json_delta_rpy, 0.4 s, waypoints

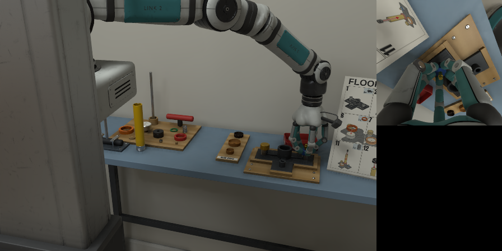R 564 -499 815, 0 0 -100, 11 99 0, 21, tips 0 -16 146, 18 -6 148, 13 16 146, -10 15 148, -15 -5 147. Base. Camera -592 -443 1356, 89 26 -38, 27 -96 -2

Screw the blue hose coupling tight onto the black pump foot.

{"arm": {"position": {"x": -2.3, "y": -0.4, "z": -1.3}, "rotation": {"roll": -0.2, "pitch": -0.2, "yaw": -49.8}, "grip": 0.04, "thumb": {"thumb_x": 0.0, "thumb_y": 8.5, "thumb_z": -4.5}, "index": {"index_x": -17.0, "index_y": 7.0, "index_z": -9.0}, "middle": {"middle_x": -8.0, "middle_y": -9.0, "middle_z": -5.9}, "ring": {"ring_x": 9.5, "ring_y": -15.6, "ring_z": -9.6}, "little": {"little_x": 12.9, "little_y": 4.0, "little_z": -7.0}}}
